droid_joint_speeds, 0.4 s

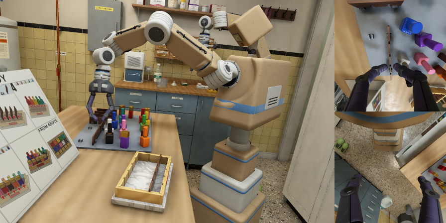R joints 162 -20 -115 72 -50 77 107, 279 51 1140, 0 0 -100, 0 100 0, 126, tips 0 -74 146, 0 74 147. L joints -33 133 -3 75 -65 37 144, 307 643 941, -16 14 -98, -68 -73 0, 12, tips 0 15 146, 0 -14 146. Torso joints 436. Base. Camera -418 1071 1223, 64 -72 -27, -73 -68 10

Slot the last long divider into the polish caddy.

[0.00, 0.00, 0.00, 0.00, 0.00, 0.00, 0.00, 0.00, 0.000, 0.000, 0.000, 0.000, 0.000, 0.000, -0.01, -0.01, 0.00, 0.00, 0.01, -0.01, 0.01, 0.91, 0.000, 0.000, 0.000, 0.000, 0.000, 0.000, 0.000, 0.000, 0.000, 0.000]
